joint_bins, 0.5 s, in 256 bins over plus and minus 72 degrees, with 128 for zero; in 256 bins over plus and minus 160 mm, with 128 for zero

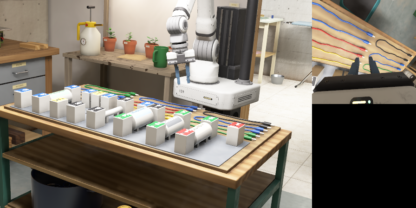R joints -18 13 122 16 46 -33, 440 169 1009, -7 18 -98, -64 75 18, 28. Torso joints 512. Base. Camera 1876 1262 1424, -73 -63 -28, -66 75 6

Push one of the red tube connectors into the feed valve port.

131 136 126 142 124 78 65 128 128 128 128
